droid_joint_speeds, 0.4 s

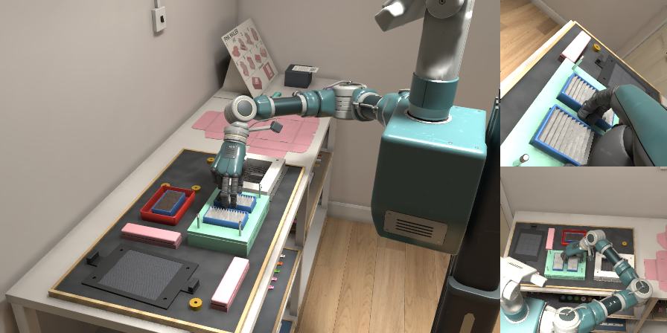R joints 68 51 -72 100 108 -70 -56, 475 -93 84, -3 2 -100, -15 99 3, 59, tips 15 10 124, 24 83 125, 6 84 125, -10 42 56, -22 42 51. Torso joints 649. Base. Camera 20 855 743, 35 -81 -48, -91 -41 2

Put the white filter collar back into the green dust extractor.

[0.10, 0.10, 0.08, 0.08, 0.00, -0.03, 0.23, 0.50, 0.000, 0.014, 0.000, 0.000, -0.012, 0.000, 0.000, -0.016, 0.000, 0.001, -0.006, 0.027, 0.000, -0.007, 0.022, 0.000, 0.000, 0.000, 0.000]
